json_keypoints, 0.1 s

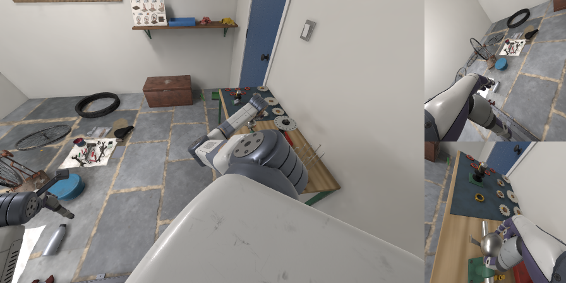R 191 -746 100, 0 0 -100, 6 -100 0, 35, tips 15 13 125, 15 81 126, 6 45 63, -10 41 57, -22 41 52. L 622 50 144, 0 0 -100, -100 0 0, 96, tips 15 12 123, 21 -106 124, 4 -106 125, -13 -107 122, -28 -104 102. Base. Head -61 49. Camera 87 -69 663, 32 -58 -75, -88 -48 0
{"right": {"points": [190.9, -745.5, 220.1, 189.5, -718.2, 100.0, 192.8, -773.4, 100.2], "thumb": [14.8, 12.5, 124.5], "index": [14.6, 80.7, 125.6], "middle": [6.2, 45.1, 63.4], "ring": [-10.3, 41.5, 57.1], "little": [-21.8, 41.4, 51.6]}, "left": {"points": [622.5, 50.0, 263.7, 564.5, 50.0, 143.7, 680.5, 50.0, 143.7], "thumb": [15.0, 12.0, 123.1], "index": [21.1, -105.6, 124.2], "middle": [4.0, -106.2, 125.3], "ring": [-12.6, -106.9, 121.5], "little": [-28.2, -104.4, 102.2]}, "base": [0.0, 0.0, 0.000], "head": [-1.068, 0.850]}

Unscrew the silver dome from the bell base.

{"right": {"points": [190.7, -745.1, 219.1, 195.1, -715.9, 99.1, 186.1, -774.1, 99.1], "thumb": [14.8, 8.6, 124.5], "index": [14.6, 84.3, 125.6], "middle": [6.2, 44.0, 64.5], "ring": [-9.3, 40.5, 58.1], "little": [-21.1, 40.7, 52.0]}, "left": {"points": [622.8, 50.1, 263.6, 564.7, 50.1, 143.6, 680.7, 50.1, 143.5]}, "base": [-0.1, -0.1, 0.000], "head": [-1.067, 0.850]}
